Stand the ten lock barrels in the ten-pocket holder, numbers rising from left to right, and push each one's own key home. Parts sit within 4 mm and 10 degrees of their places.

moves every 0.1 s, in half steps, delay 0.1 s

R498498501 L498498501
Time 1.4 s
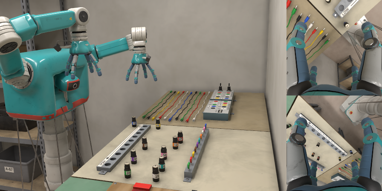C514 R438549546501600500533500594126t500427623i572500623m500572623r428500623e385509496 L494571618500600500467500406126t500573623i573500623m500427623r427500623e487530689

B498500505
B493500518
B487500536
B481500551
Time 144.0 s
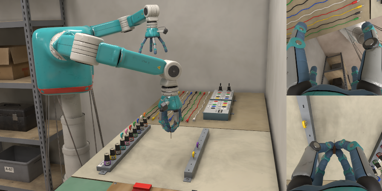C514 R516599513501600499456501590006t500490622i510500622m500510622r490500622e452523495 L512544676500600500513500401126t500573623i573500623m500427623r427500623e474505735

R359498524501502502500t500506496
R361498525t500506497i492500496m500490495
R363498526
R381498524t500507496i490500495m500489494r510500494
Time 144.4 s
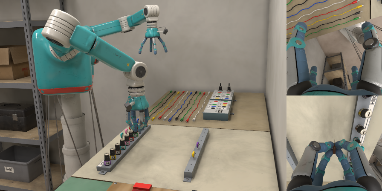C514 R487599517501600499457501590006t500490622i511500622m500510622r490500622e434506491 L512544676500600501513501401126t500573623i573500623m500427623r427500623e474505735

R409502518r510500495
R443504510i491500495m500490494r509500495
R474502504501500502500
hold
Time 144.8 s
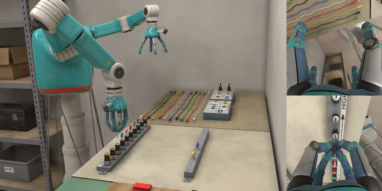C514 R470600520500600499457501590006t500490622i511500622m500510622r490500622e426494494 L512544676500600500513500401126t500573623i573500623m500427623r427500623e474505735

hold
R500512500i490500495m500489494r510500494
R503524500
R500526500
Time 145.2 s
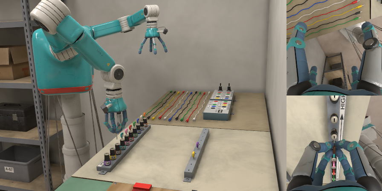C514 R470602521500600500457500590006t500490622i510500622m500510622r490500622e427495493 L512544676500600500513500401126t500573623i573500623m500427623r427500623e474505735

R499518498
R497512500t500508496i489500494m500488493r511500494
R500508500
R500504500
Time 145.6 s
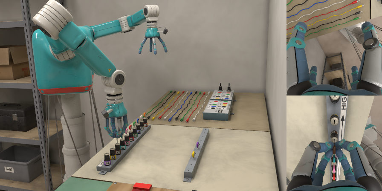C514 R470606521500600500457500590006t500490622i510500622m500510622r490500621e429499492 L512544676500600500513500401126t500573623i573500623m500427623r427500623e474505735

hold
hold
hold
R500508500t500507496i491500495m500489494r510500495
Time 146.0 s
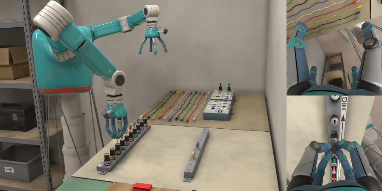C514 R470606521500600500457500590006t500490622i510500622m500510622r490500621e429500492 L512544676500600500513500401126t500573623i573500623m500427623r427500623e474505735

R500518500
R497522500
R497522500
R499524498
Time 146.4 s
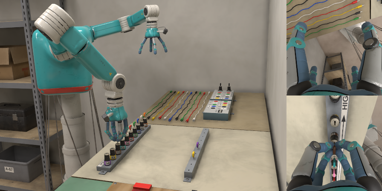C514 R470610521500600500457500590006t500490622i510500622m500510622r490500621e430502491 L512544676500600500513500401126t500573623i573500623m500427623r427500623e474505735

R499524498t500507496i490500495m500488494r511500494
R499524498t500509495i487500493m500487493r512500493
Rt500510495i485500492m500485492r514500492
Rt500511493i483500490m500483490r516500491
Rt500512493i482500489m500482489r517500490
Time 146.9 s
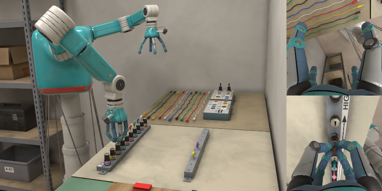C514 R470611521500600499457501590004t500491621i510500620m500509620r491500620e430504491 L512544676500600500513500401126t500573623i573500623m500427623r427500623e474505735

Rt500509495i486500493m500486493r513500493
R497514497t500503499i495500498m500495498r505500498
R499506498t500499500i501500500m500501500r499500500
R499504498t500498500i502500500m500502500r498500500
R499502498t500497500i503500500m500503500r497500500
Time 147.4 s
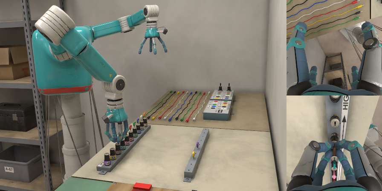C514 R470610521500600500457500590007t500490622i511500621m500510621r489500620e430503491 L512544676500600500513500401126t500573623i573500623m500427623r427500623e474505735

Rt500496500i504500500m500504500r496500500
R499498498t500487501i513500502m500512502r487500502
R499492498t500487501i514500502m500515502r485500502
R500482500t500492501i508500502m500510502r491500502
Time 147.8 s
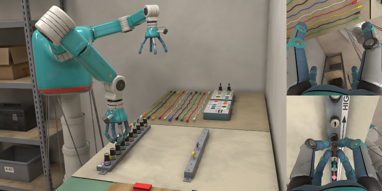C514 R470611520500600500457500590024t500481622i519500622m500518622r481500621e430504491 L512544676500600500513500401126t500573623i573500623m500427623r427500623e474505735

R500466500m500504501
R509452498t500503501i497500501m500497501r502500501
R545458485t500504500i495500500m500496500r503500500
R586474471t500505500i495500500m500495500r504500500
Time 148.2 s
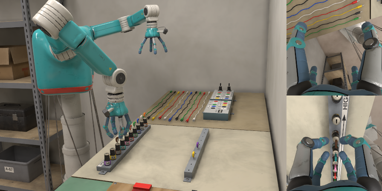C514 R472603520500600500457500590033t500477623i523500623m500523623r476500623e428498492 L512544676500600500513500401126t500573623i573500623m500427623r427500623e474505735

R612492461m500496500r504500500
R619506458t500503499i495500498m500495498r504500499
R621512459t500508497i488500495m500488495r511500496
R621512459499498498500t500500501i500500501m500500501r501500500e569576509
